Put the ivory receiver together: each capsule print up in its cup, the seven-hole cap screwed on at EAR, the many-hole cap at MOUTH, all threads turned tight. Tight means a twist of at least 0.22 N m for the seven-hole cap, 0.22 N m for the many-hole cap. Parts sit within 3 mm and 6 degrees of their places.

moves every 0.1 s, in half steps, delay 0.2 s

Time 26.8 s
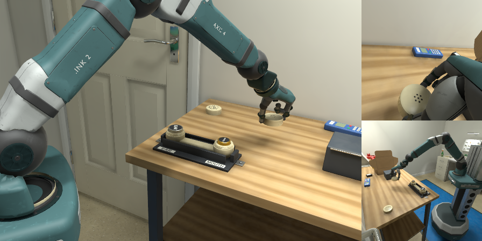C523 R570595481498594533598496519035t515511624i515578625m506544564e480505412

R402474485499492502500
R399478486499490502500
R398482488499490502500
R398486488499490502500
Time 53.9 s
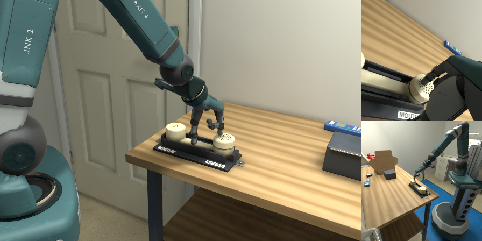C523 R519597454500600503581498559050t515502624i515592626m507543573e449484394

R529516497498504504500
R527516487498506504500
R521516477498508504500
R515516472498508504500
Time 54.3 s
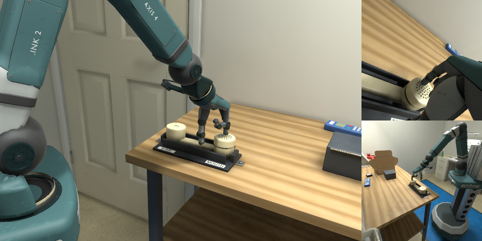C523 R524597457502600501579498562050t515502624i515591626m507543574e453485397

R506516467498506504500
R497516462495506504500
R487514464i498498500
R482514470i497496500
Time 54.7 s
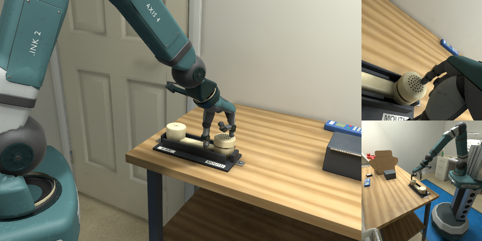C523 R527598453502600502581497558051t515502624i516593626m507543574e453485395

R475514478
R471512487497500505500i499492501
R471512499497496505500i501490501
R472512510497494505500i502489501
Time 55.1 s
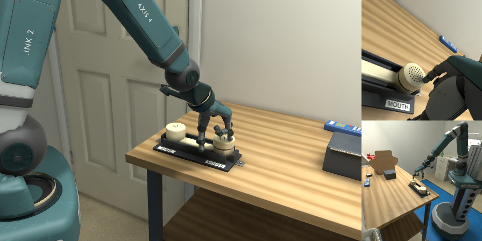C523 R523598447502600501582497557053t515502624i513598624m507543574e450483392

R476512519497492505500i503489501
R484514527498492504500i504490501
R494514533498494504500i504492502
R501514532497496505500i504494502
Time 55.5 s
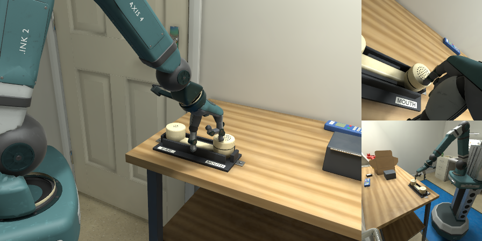C523 R518598448502600501580498560051t515502624i512592624m507543574e447483392

R510514528i504497502
R518516525
R525518517i503502501
R528518508495502504500i502504500
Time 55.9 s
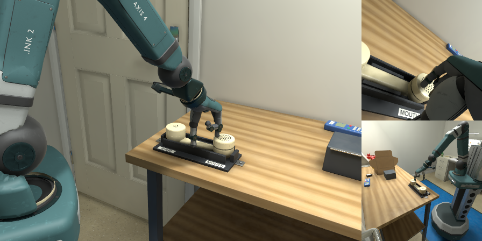C523 R519598454502600502578497562047t515502624i514586626m507543574e449484394

R527518496497504505500i501506500
R528518485497506505500i500505500
R522518475497508505500i500504500
R514516469498508504500i499502500
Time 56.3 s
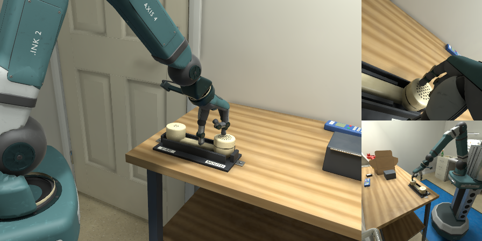C523 R524598457502600501579497561049t515502624i518588626m507543574e453485397

R505516464496506503500
R499516463495506504500i498499500
R489514465i497496500
R480514469i497495500
